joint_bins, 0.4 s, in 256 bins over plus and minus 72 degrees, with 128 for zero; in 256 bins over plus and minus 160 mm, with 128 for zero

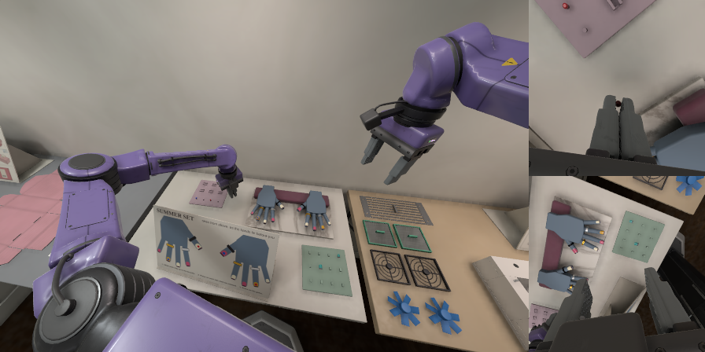R joints 138 23 62 83 97 112 -122, 497 -96 423, 0 0 -100, -71 -71 1, 60. L joints 98 64 65 99 -64 -86 -64, 498 343 101, -1 1 -100, 84 -55 -1, 6. Torso joints 810. Base. Camera 123 32 706, 63 27 -73, 40 -92 0

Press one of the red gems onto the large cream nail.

128 128 128 128 128 128 128 163 127 99 129 122 131 131 148 15 128 128 128 128
